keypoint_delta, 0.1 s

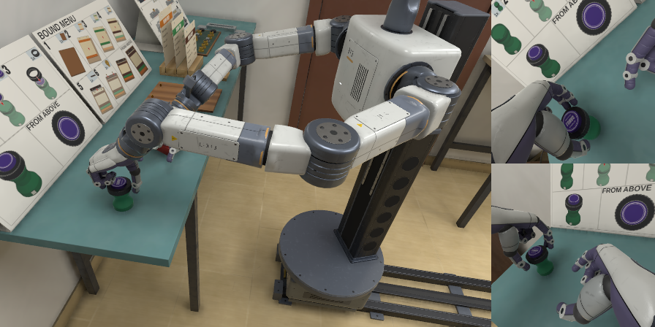R -191 536 669, 2 67 -74, -100 0 -3, 38, tips 15 10 124, 15 83 125, 6 44 74, -10 40 66, -21 39 60. L -247 535 560, 0 100 0, 97 0 -23, 60, tips 15 -9 124, 24 -84 125, 6 -84 126, -10 -41 66, -22 -39 59. Base. Camera 599, 4 63 78, 100 -7 0

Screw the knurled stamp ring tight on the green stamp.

R500500500495500500504500500t500500500i500500500m500500500r500499500l500500500 L500498500496500501504500499t500500500i500500500m500499500r500500500l500500500
